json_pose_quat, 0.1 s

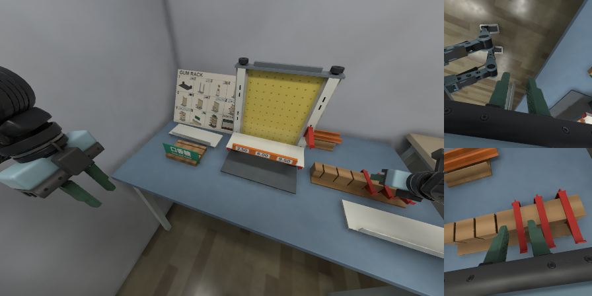R 508 -537 106, 64 -23 -73, -34 -94 -1, 32. L 378 251 242, -8 -21 -97, 97 -22 -3, 28. Base. Head 0 43. Camera 219 0 522, 73 0 -69, 0 -100 0
{"right": {"position": [0.508, -0.537, 0.106], "rotation": [0.060, 0.917, -0.161, 0.360], "gripper": 0.032}, "left": {"position": [0.378, 0.251, 0.242], "rotation": [0.058, 0.775, 0.622, -0.100], "gripper": 0.028}, "base": [0.000, 0.000, 0.000], "head": [-0.001, 0.758]}

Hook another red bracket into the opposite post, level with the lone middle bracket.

{"right": {"position": [0.509, -0.537, 0.099]}, "left": {"position": [0.377, 0.251, 0.242]}}
